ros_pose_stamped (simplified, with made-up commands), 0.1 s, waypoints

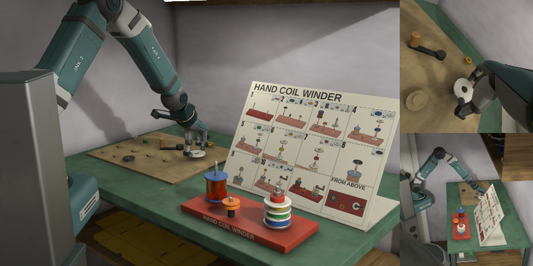R 557 -268 23, 0 0 -100, 87 -50 0, 32, tips 15 14 110, 16 78 109, 7 45 64. Base. Camera -767 -462 495, 95 13 -29, 13 -99 -4
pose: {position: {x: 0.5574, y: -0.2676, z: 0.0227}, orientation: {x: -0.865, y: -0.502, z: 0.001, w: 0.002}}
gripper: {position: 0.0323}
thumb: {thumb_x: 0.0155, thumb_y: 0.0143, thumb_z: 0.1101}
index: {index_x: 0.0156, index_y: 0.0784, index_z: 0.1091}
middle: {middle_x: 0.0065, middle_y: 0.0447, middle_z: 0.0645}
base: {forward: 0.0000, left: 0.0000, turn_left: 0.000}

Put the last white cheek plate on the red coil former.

pose: {position: {x: 0.5569, y: -0.2655, z: 0.0237}, orientation: {x: -0.865, y: -0.502, z: 0.001, w: 0.002}}
gripper: {position: 0.0170}
thumb: {thumb_x: 0.0154, thumb_y: 0.0232, thumb_z: 0.1082}
index: {index_x: 0.0166, index_y: 0.0709, index_z: 0.1072}
middle: {middle_x: 0.0065, middle_y: 0.0445, middle_z: 0.0639}
